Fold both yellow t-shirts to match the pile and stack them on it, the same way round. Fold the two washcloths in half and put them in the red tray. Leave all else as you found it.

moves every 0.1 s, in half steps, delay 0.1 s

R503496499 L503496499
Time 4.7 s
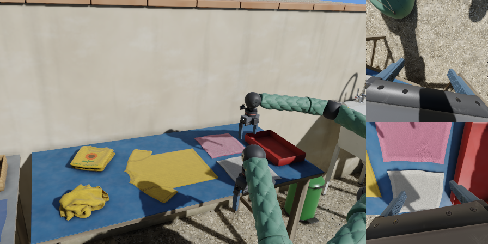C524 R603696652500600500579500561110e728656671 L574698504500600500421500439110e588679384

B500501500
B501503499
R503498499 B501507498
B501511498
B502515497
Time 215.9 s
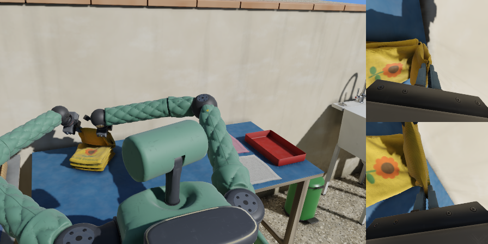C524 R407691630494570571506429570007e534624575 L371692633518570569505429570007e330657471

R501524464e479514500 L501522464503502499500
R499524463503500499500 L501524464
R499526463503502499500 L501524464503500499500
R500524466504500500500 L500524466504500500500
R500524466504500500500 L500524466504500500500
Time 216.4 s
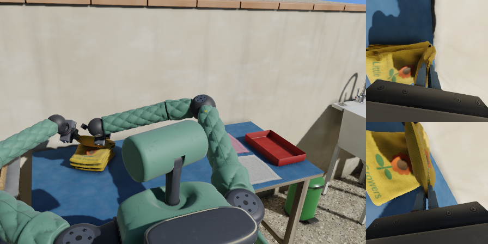C524 R406699621494569572506428569007e532625574 L370698624518569570506428569007e325660463

R500524466504500500500 L500526466504500500500
R498526465504500500500 L500524466504500500500
R500526466504500500500 L498524465504500500500
R501526464504500500500e473518499 L501524464504500500500e491518479
R502522467504500500500e472512497 L500524466504500500500e491516479
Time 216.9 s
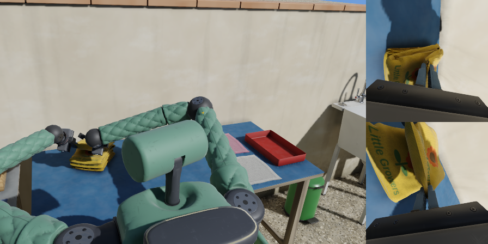C524 R405706612494566575505425566007e529628575 L369706615518566573505425566007e320665454

R501520469504500500500e474514498 L502520467504500500500
R501514473e478518499 L502514474
R500508482e481520501 L502506483
R502502492 L505500491
hold
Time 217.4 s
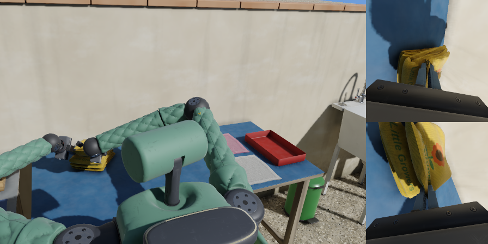C524 R405711605494564577505423564007e526628574 L369711608518564574505424564007e318666448

L501496498
hold
hold
hold
hold
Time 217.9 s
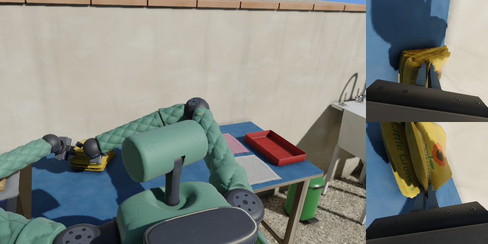C524 R405711605494564577505424564007e525628574 L369711608518564574505424565007e318667447

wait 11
R502498492 L504498493
R502500488 L502500488
R501502485 L501500485
R500502487 L500500487
hold
L505498496
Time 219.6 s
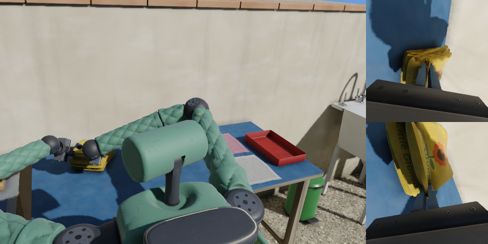C524 R404712602494564577505423564007e525629574 L368712605518564574505424564007e317667445

R503496499 L505498498
hold
R504496497
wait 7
R501494498500500500527 L504494497500500500527
R502492496 L502492496
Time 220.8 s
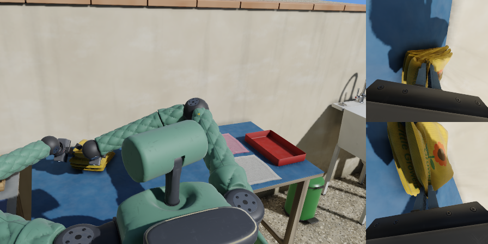C524 R404712602494564577505424564007e525629574 L369712605518564574505424565007e317667445

R502492496 L502490496
R503492495 L503490495
R501490489 L504490488
R501486478497500501500 L502488479
R500478462496500500500 L499478463497500501500
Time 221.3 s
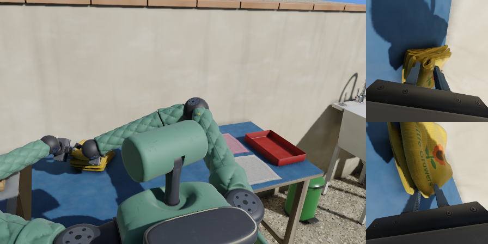C524 R404711601494564577505424564034e525628574 L369711604518564574505424565034e316667444

R499470447493500501500 L496470448493500501500
R501464439484500500500e493494496 L494462440483500502500
R503458443476500503500e507492499 L490458442474500502500
R507454445469500504500 L487452448467502503500
R508452447467500503500 L488452450464502504500
